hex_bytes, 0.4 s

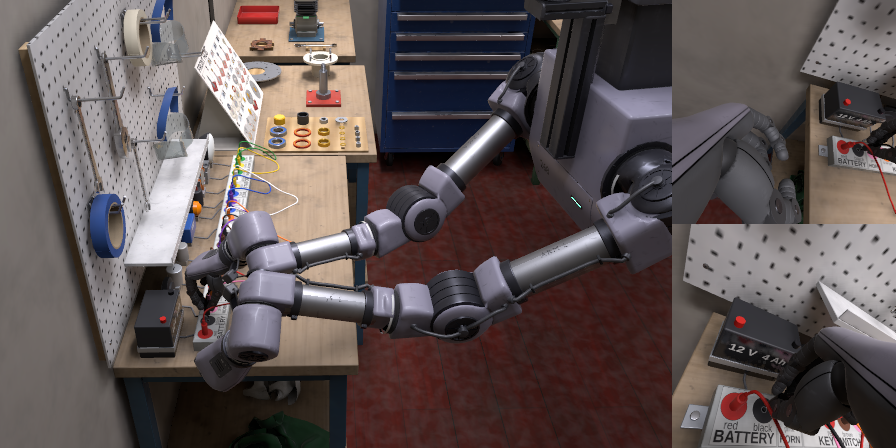R -260 928 1079, -5 100 -1, -93 -5 36, 4, tips 15 37 124, 21 56 125, 5 55 125, -12 43 55, -28 40 51. L -182 874 889, 15 62 77, 83 -50 25, 10, tips 16 -28 108, 22 -64 109, 5 -43 74, -11 -40 66, -27 -37 59. Base. Camera 1000, 0 56 83, 100 0 0

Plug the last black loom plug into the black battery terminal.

7FE80080C8027E07FFFFF800800800800800800800800800800800800800800800800800800800800800E4F800800800800800800800800800800800800800800800800800800
